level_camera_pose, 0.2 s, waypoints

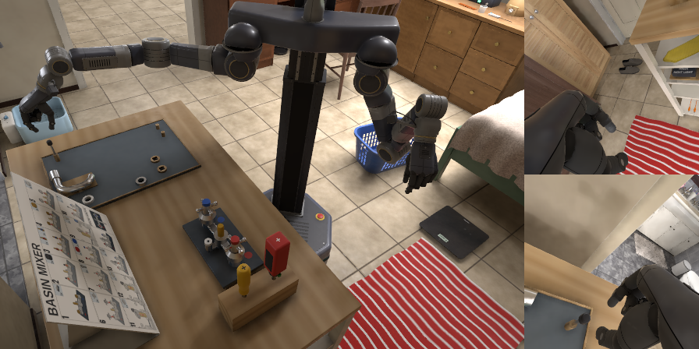R -685 711 924, 0 100 0, -93 0 -37, 17, tips 15 25 125, 15 69 125, 6 44 74, -10 40 66, -21 39 59. L 469 737 735, 0 100 0, 15 0 99, 18, tips 15 -24 125, 15 -69 125, 6 -44 74, -10 -40 66, -22 -39 59. Base. Camera 1693, 3 70 72, 100 -4 0
R329678481500600500407500463017t500500500i500500500m500500500r500500500l500500500 L617684434500600500515500599018t500500500i500500500m500500500r500500500l500500500 B500500500

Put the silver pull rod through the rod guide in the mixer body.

R330684479500600500407500464016m500500499 L617684434500600500515500599017i500501500m500501500
